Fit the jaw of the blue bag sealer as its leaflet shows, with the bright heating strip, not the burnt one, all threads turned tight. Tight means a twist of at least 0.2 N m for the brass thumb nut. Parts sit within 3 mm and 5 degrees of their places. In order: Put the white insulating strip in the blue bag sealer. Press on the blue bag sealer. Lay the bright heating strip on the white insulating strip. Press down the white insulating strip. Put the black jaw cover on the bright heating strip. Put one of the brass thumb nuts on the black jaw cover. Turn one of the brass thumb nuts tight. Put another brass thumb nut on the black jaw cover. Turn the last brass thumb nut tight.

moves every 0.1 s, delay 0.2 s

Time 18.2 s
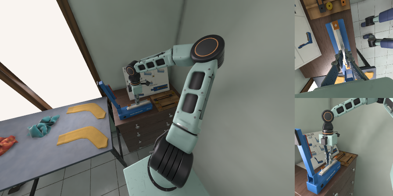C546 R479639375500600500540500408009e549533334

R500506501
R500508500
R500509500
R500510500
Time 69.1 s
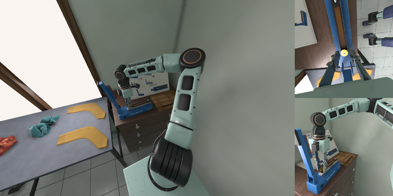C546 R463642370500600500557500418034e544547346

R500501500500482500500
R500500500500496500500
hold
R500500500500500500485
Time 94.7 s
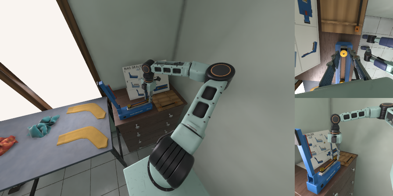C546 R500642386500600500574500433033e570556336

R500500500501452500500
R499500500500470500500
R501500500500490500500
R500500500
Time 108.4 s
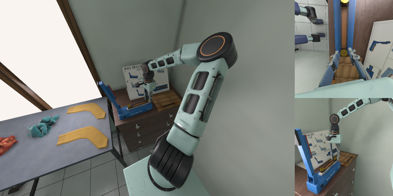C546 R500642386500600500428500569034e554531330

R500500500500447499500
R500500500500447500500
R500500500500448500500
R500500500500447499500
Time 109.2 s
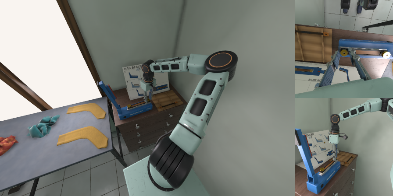C546 R500642386500600500433500426034e566545334

R500500500500447500500
R500500500500447499500
R499500500500447499500e505516504
R499501500500447499500e502505501
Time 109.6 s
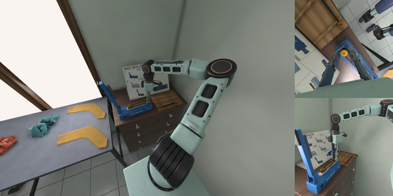C546 R500642386500600500507500400034e570553335

R500500500500447500500
R500500500500447500500e501502500
R501500500500451500500e499496499
R500500500500469499500
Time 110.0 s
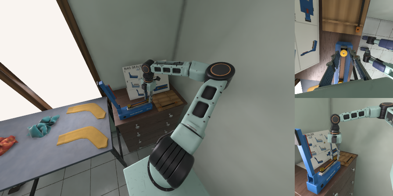C546 R500642386500600500577500436034e571557336

hold
hold
R500500500500500501484
hold
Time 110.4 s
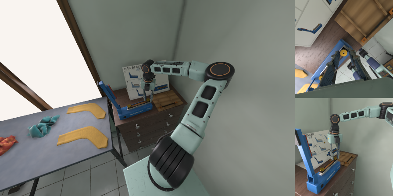C546 R500642386500600500598500479034e570556336

hold
hold
hold
hold
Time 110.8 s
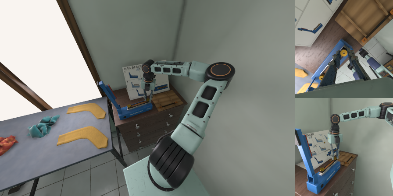C546 R500642386500600500598500479026e570556336

R501500500500504499500
R501500500500523500490
R500500500500544500500
R500500500500553500500
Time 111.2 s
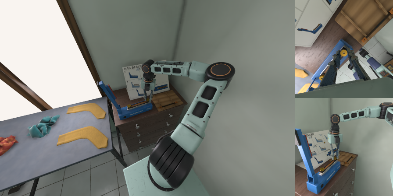C546 R500642386500600500597500477025e570556336

R500500500500555500500
R501500500500555500500
R501500500500554500500
R500500500500554500500
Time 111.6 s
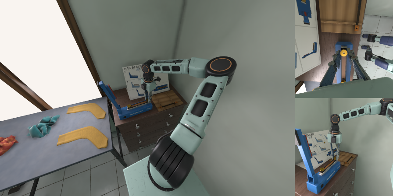C546 R500643386500600500557500418025e567549335

R500500500500554500500
R500500500500555500500
R501500500500555501500
R501500500500555501500
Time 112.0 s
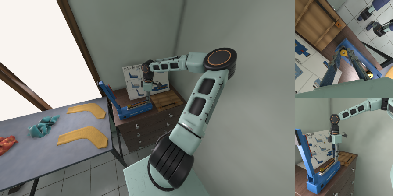C546 R500643386500600500478500403025e562541333

R500500500500554500500
R500500500499554500500
R500500500500555500500
R500500500500555500500
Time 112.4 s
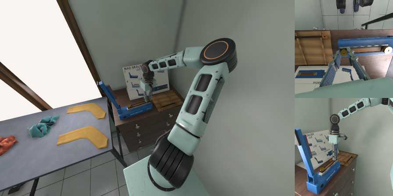C546 R500643386500600500413500451025e556534331

R501500500500554500500
R501500500500554500500
R501500500500555500500
R501500500500555501500e490493496
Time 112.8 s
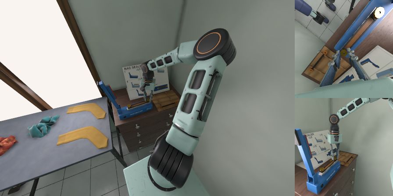C546 R500643386500600500405500531025e549527329

R501499500500554501500e498498498
R501499500500554500500e501500499
R501499500500551500500e498498499
R501499500500534500500
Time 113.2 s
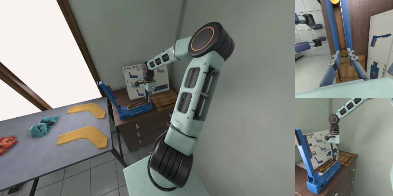C546 R500642386500600499458500591025e544524328

hold
hold
R499500500
hold
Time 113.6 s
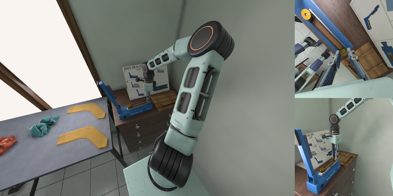C546 R500642386500600500506500600026e543524327

hold
R499500500500501500510
hold
hold
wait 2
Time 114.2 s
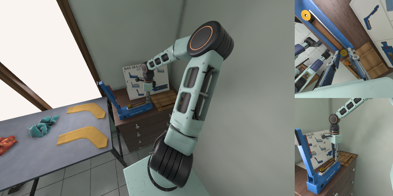C546 R500642386500600500507500600036e543524327

hold
R500488500
R500474498
R502462490
R504458481
